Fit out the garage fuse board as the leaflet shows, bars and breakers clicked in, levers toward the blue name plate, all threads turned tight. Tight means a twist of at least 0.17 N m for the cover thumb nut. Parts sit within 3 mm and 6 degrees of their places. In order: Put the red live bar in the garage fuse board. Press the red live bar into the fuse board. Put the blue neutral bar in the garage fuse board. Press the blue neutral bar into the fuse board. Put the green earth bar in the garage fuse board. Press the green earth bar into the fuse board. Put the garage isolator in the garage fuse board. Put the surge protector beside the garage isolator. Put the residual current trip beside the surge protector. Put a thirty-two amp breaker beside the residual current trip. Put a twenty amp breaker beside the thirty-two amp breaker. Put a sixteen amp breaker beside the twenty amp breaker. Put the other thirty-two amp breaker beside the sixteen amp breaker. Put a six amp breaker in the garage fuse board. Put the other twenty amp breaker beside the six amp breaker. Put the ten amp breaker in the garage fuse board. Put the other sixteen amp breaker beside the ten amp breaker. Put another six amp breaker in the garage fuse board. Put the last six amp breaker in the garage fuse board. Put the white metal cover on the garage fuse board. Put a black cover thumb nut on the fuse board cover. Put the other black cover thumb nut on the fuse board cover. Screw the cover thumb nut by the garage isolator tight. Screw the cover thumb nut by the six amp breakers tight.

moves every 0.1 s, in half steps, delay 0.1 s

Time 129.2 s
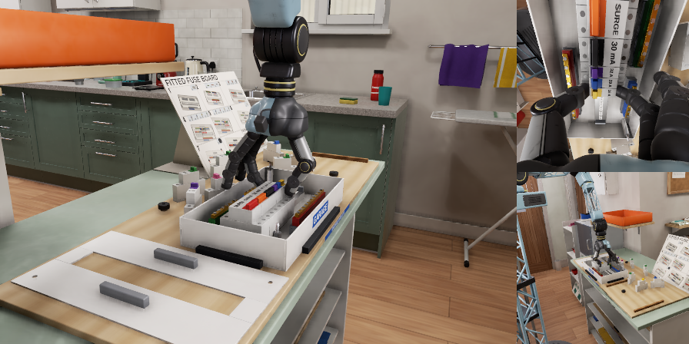C517 R511566451499600501409499542038t500468675i530594676m500529677r470595676e498396396

R500510500t500525492m500462485
R500500500t500526491m500461484
R500494500
R500488500
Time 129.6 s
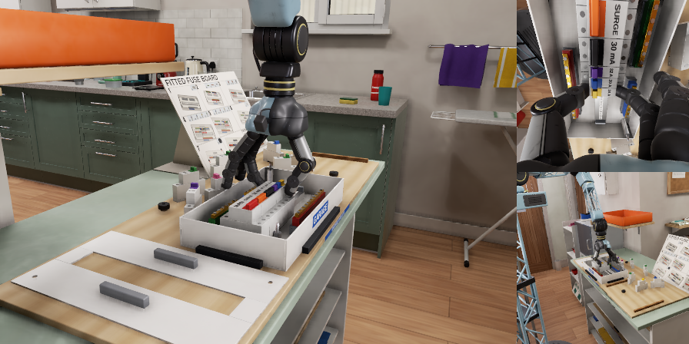C517 R511566451499600501409499542038t500468675i530594676m500529677r470595676e498395396

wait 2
Rt500524492m500464485
Rt500523492m500466486
Rt500522493m500467487
R502492499t500512497m500483495
R502494499t500501500m500499500
R500490500t500499500m500501500
